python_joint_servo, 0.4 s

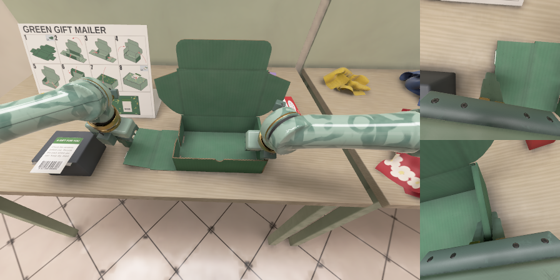R joints 97 38 -99 119 76 -94 117, 541 -138 805, 50 -1 -87, -1 -100 1, 9. L joints 88 56 -81 110 98 -99 76, 543 273 807, 23 3 -97, -16 -99 -6, 0. Torso joints 200. Base. Camera 205 3 1229, 65 2 -76, 3 -100 0
right.servo_j([1.698, 0.670, -1.735, 2.080, 1.322, -1.642, 2.037])
right.gripper.move(0.009)
left.servo_j([1.531, 0.969, -1.415, 1.926, 1.706, -1.725, 1.327])
left.gripper.move(0.000)
torso.move(0.200)
base.move(0.000, 0.000, 0.000)

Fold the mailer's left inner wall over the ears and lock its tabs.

right.servo_j([1.686, 0.663, -1.744, 2.074, 1.295, -1.645, 2.056])
left.servo_j([1.563, 0.986, -1.392, 1.956, 1.764, -1.702, 1.585])
